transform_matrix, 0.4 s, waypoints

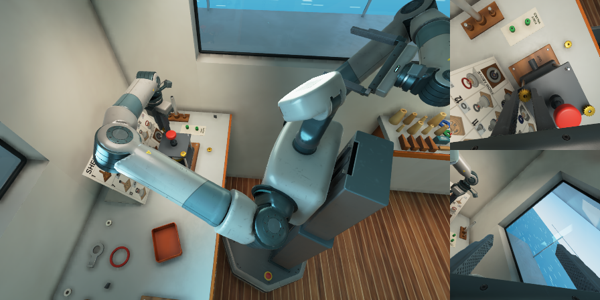R 56 -267 1406, 95 -30 -8, -17 -72 67, 128. L 629 -23 1015, 0 0 -100, -100 -1 0, 25. Base. Camera 86 430 1783, 26 -50 -82, -89 -45 0
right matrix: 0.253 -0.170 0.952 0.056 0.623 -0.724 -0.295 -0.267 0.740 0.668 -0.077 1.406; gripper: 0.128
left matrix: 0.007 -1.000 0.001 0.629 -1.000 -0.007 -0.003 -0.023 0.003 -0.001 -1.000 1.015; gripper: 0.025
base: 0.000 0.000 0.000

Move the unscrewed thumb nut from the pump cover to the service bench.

right matrix: 0.253 -0.170 0.952 0.056 0.623 -0.724 -0.295 -0.268 0.740 0.668 -0.077 1.406
left matrix: -0.418 -0.908 0.001 0.572 -0.908 0.418 -0.001 -0.089 0.000 -0.001 -1.000 1.005; gripper: 0.000
